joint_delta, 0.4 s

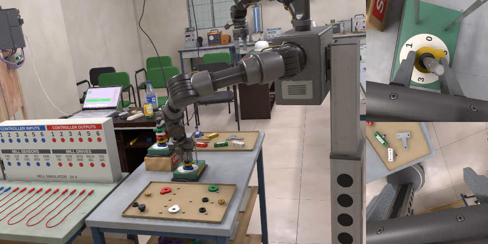R joints -26 140 33 100 -77 42 131, 469 -425 488, 0 0 -100, 0 -100 0, 110. L joints 84 38 -118 90 -35 8 -119, 548 212 85, 7 -43 -90, -99 -16 0, 36. Torso joints 831. Base. Camera -280 1692 746, 47 -84 -27, -88 -45 -12

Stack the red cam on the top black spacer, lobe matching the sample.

R501500500501500500501500 L515513502513489506502501 B500500500
